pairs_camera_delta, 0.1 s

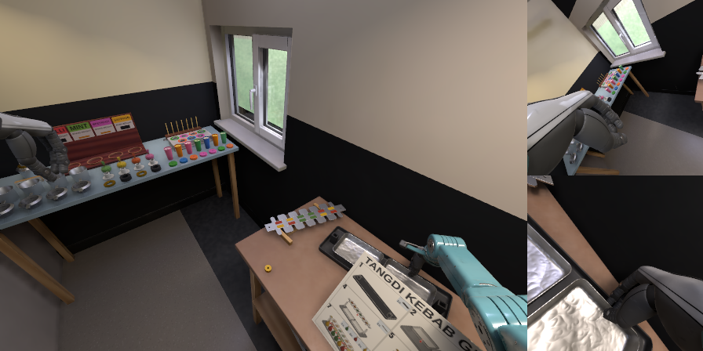R 521 338 739, -15 89 44, 65 -24 72, 4, tips 15 35 124, 21 55 125, 4 53 124. L -415 -9 418, 0 81 59, 10 59 -80, 10, tips 15 -35 125, 21 -59 125, 4 -59 125. Base. Head -6 36. Camera 744, 0 -81 -59

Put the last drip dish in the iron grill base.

R: position x=+0 y=-8 z=-6 grip=+3 thumb thumb_x=+0 thumb_y=+1 thumb_z=-1 index index_x=+0 index_y=+2 index_z=+0 middle middle_x=+0 middle_y=+5 middle_z=+1 | L: position x=+0 y=+0 z=+0 grip=+1 thumb thumb_x=+0 thumb_y=+0 thumb_z=+0 index index_x=+0 index_y=+0 index_z=+0 | base forward=+0 left=+0 turn_left=+0.0
